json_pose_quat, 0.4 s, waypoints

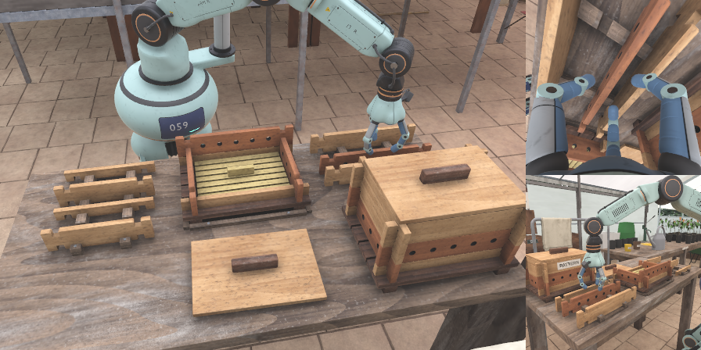R 488 417 90, 0 1 -100, 96 -29 0, 60, tips 0 -38 147, 33 19 146, -32 19 146. Base. Camera 1187 -293 775, -68 35 -64, 46 89 -1
{"arm": {"position": [0.488, 0.417, 0.090], "rotation": [0.003, -0.804, -0.594, -0.003], "gripper": 0.060, "thumb": [0.000, -0.038, 0.147], "index": [0.033, 0.019, 0.146], "middle": [-0.032, 0.019, 0.146]}, "base": [0.000, 0.000, 0.000]}

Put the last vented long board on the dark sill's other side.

{"arm": {"position": [0.488, 0.415, 0.062], "rotation": [-0.001, -0.804, -0.594, -0.006], "gripper": 0.034, "thumb": [0.000, -0.024, 0.147], "index": [0.021, 0.012, 0.147], "middle": [-0.021, 0.012, 0.146]}}
